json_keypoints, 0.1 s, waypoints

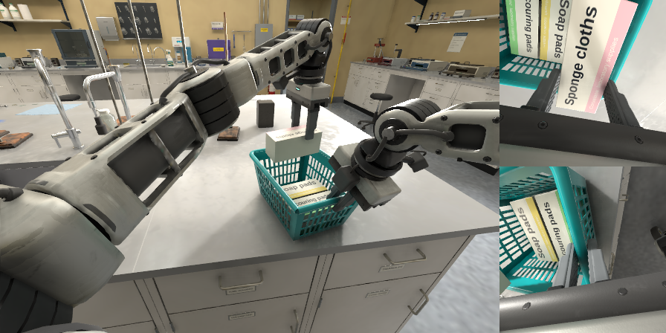R 497 114 1041, 20 32 -93, -49 -79 -38, 14. L 617 259 1131, 7 1 -100, 54 84 4, 57. Camera 112 54 1333, 69 51 -51, 60 -80 0
{"right": {"points": [473.3, 76.0, 1152.5, 505.7, 127.8, 1047.8, 488.8, 100.9, 1034.9]}, "left": {"points": [609.2, 258.1, 1250.5, 637.8, 291.2, 1132.3, 596.4, 226.3, 1129.3]}}

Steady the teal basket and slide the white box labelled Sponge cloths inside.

{"right": {"points": [474.7, 76.9, 1153.2, 505.5, 127.0, 1047.3, 489.7, 101.2, 1035.5]}, "left": {"points": [611.3, 260.5, 1235.1, 639.7, 292.4, 1116.9, 598.8, 229.8, 1113.9]}}
